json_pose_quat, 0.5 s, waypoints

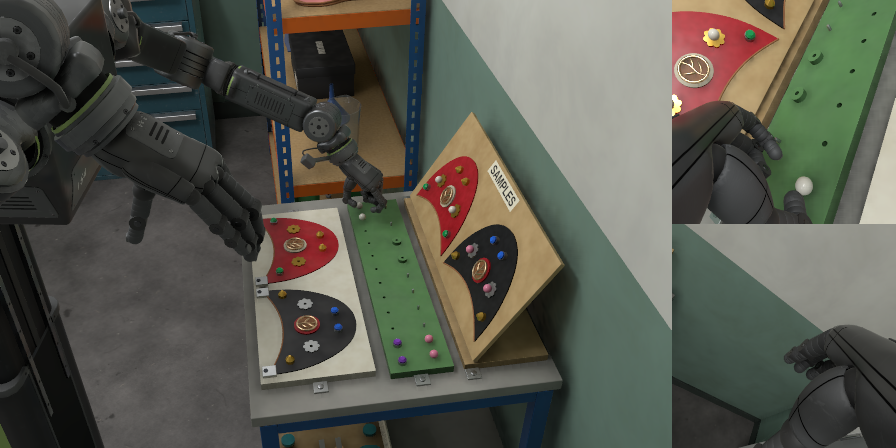R 365 -388 546, 0 0 -100, 100 0 0, 81, tips 13 -10 103, 18 89 104, 3 90 105, -11 90 102, -24 88 86. L 490 368 23, 0 0 -100, -91 41 0, 18, tips 14 -18 90, 14 -61 91, 5 -36 62, -8 -34 55, -18 -33 50. Base. Camera 517 -872 923, -5 80 -60, 100 5 -2
{"right": {"position": [0.365, -0.388, 0.546], "rotation": [0.002, -0.707, -0.708, 0.000], "gripper": 0.081, "thumb": [0.013, -0.010, 0.103], "index": [0.018, 0.089, 0.104], "middle": [0.003, 0.090, 0.105], "ring": [-0.011, 0.090, 0.102], "little": [-0.024, 0.088, 0.086]}, "left": {"position": [0.490, 0.368, 0.023], "rotation": [0.001, 0.541, -0.841, 0.000], "gripper": 0.018, "thumb": [0.014, -0.018, 0.090], "index": [0.014, -0.061, 0.091], "middle": [0.005, -0.036, 0.062], "ring": [-0.008, -0.034, 0.055], "little": [-0.018, -0.033, 0.050]}, "base": [0.000, 0.000, 0.000]}

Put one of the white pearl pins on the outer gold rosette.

{"left": {"position": [0.490, 0.369, 0.007], "rotation": [-0.001, 0.543, -0.840, 0.000], "gripper": 0.012, "thumb": [0.014, -0.023, 0.090], "index": [0.014, -0.055, 0.091], "ring": [-0.008, -0.034, 0.056]}}
